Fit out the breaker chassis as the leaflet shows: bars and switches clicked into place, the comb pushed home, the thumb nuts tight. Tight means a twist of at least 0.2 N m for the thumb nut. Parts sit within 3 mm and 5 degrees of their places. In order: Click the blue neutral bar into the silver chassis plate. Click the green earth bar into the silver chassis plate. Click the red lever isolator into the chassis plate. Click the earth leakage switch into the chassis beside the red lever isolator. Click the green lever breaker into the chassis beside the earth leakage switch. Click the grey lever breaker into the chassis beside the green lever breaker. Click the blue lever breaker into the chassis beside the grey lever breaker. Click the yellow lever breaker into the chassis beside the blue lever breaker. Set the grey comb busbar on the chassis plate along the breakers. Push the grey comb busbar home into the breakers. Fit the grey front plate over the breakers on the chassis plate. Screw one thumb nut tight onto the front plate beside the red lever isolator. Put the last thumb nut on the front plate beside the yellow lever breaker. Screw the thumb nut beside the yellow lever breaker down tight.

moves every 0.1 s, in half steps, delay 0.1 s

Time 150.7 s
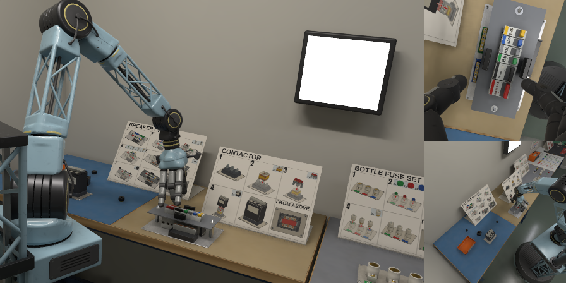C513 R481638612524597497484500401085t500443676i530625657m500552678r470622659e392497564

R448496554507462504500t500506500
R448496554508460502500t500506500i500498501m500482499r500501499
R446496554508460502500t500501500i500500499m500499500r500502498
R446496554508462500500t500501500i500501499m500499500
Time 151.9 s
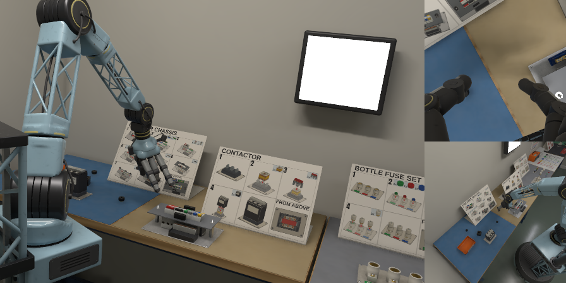C513 R448636648515596524563510423076t500449676i530625657m500548678r470625657e394493555

R442498561502462494500
R441500563502460494500
R443500563502460494500
R444500561502462494500
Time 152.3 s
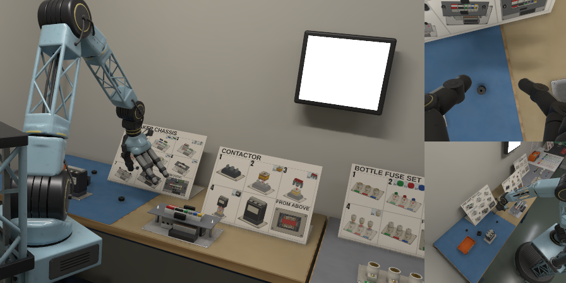C513 R435636661512595528582506444076t500449676i530625657m500548678r470625656e393494559

R441498563500462494500
R441498563500462494500
R441496563498462493500
R443492559498462493500
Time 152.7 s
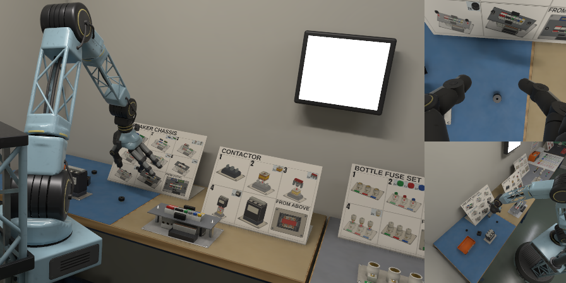C513 R424636674509595531595502468076t500449676i530625657m500548678r470625656e393497565

R443488559498462493500
R443486557498462493500
R444482555496462493500
R442478555494462492500
